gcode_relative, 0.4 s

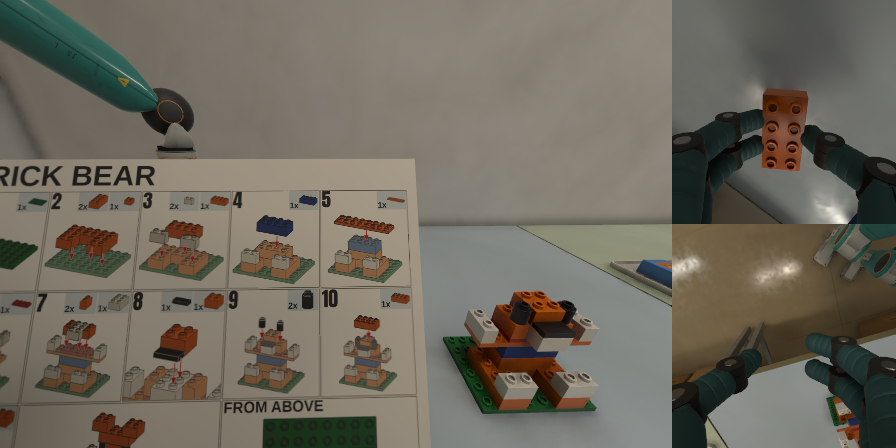R 332 -238 216, -1 0 -100, -52 86 0, 34, tips 0 -26 145, 12 25 147, -12 24 146. L 262 557 82, -4 1 -100, 100 -2 -4, 25, tips 0 20 145, 12 -21 146, -12 -22 146. Base. Head 45 23. Camera 174 65 291, 65 65 -39, 70 -71 0

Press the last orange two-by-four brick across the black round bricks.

T1 G91 G1 X0.0 Y0.0 Z0.0 A0.0 B0.0 C0.0 S33.9
T2 G91 G1 X46.6 Y-82.3 Z16.3 A-0.3 B0.4 C8.3 S10.1
